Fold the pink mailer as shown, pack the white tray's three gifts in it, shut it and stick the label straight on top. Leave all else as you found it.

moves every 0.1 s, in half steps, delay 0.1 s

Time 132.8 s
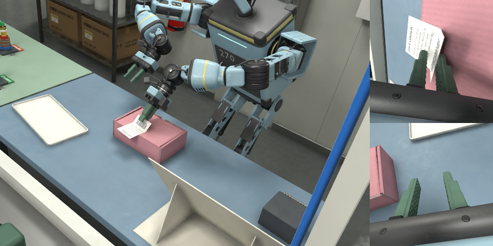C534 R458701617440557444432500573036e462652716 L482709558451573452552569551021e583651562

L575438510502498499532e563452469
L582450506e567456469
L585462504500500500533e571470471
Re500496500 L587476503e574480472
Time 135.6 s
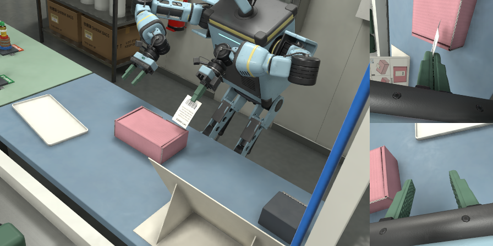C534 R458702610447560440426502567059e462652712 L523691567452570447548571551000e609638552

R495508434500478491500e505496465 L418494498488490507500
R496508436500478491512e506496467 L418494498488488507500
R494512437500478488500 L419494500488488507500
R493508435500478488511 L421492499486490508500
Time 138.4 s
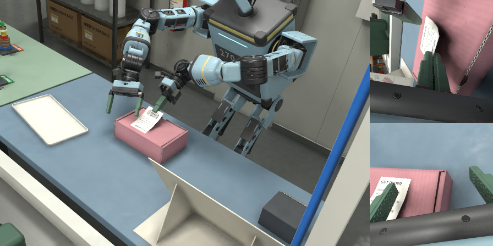C534 R460711562490567426407519530110e475659677 L491710570452554431533584544000e577653566

R510522485e512506481 L501518502
R504528495
R500526500
R500518500
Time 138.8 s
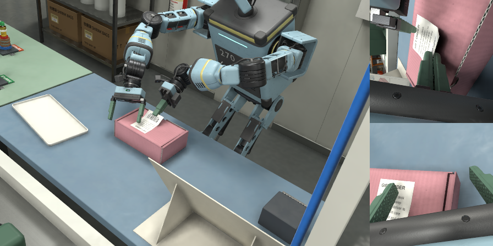C534 R462716560490567426407519530110e476662674 L492713570452554431533584544000e577654567

R500512500
R498514501
hold
R499514503
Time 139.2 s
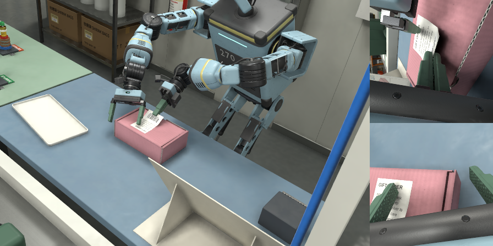C534 R461717559490566425407520530110e476663674 L492713570452554431532584543000e577654567

hold
hold
L500500500500500500513
hold
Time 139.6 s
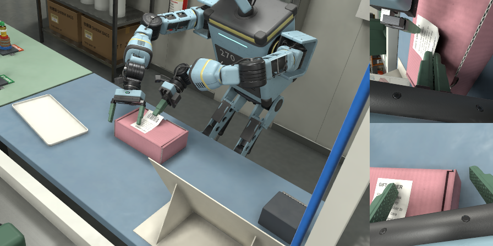C534 R462717559491566425407521530110e476663674 L492713570452554431532584543000e577654567

hold
hold
L500498500
L504492507
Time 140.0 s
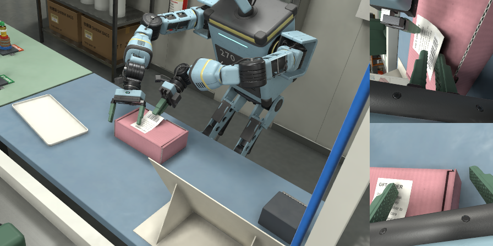C534 R462717559491566425407521530110e476663674 L492713571452554431532584543013e577654567

L510484513
L514478520
L516476523
L516472523e503476501
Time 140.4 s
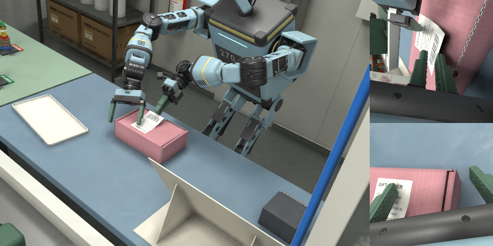C534 R462717559491566425407521530110e476663674 L494710573452554431532584543013e578653566

L514472520
L507484512
L501496502
hold
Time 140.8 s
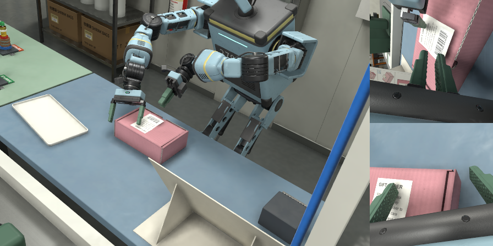C534 R462717559490566425407521530110e476663674 L497704578452554431532584543013e578649567

hold
hold
hold
R498494501 L485520478512504493487
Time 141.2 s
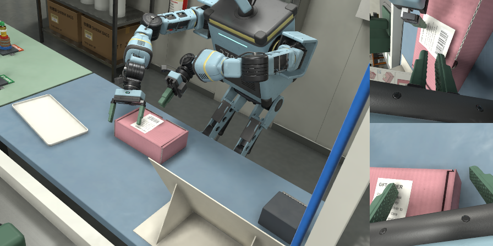C534 R462717559491566425407521530110e476663674 L497704578452554431532584543013e578649567

R494474506 L472538459524504486500
R481452531 L474542458529502481500
R471448562 L479536471524502482500
R470458568e465464564 L484534484515502489500
